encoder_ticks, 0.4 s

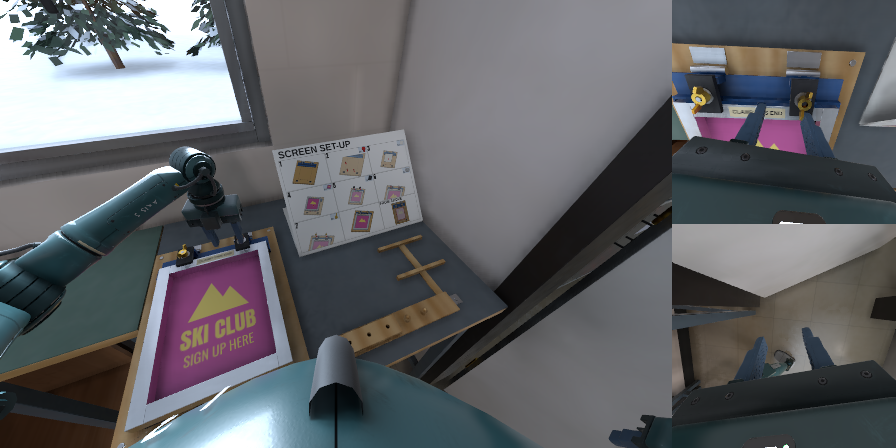R joints 75 132 -125 134 -136 45 71, 120 -489 -9, 16 -19 -97, -77 -64 -1, 50. L joints 58 43 -53 88 -113 103 46, 509 277 83, 0 0 -100, 19 -98 0, 50. Torso joints 374. Base. Head 0 43. Camera 112 0 507, 73 0 -68, 0 -100 0
2905,3552,628,3577,503,2559,2859,50,2711,2542,1446,3052,759,3215,2567,50,374,0,0,2048,2048,2537

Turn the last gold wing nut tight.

2906,3551,626,3576,502,2560,2860,50,2718,2557,1448,3005,763,3199,2528,50,374,0,0,2048,2048,2537
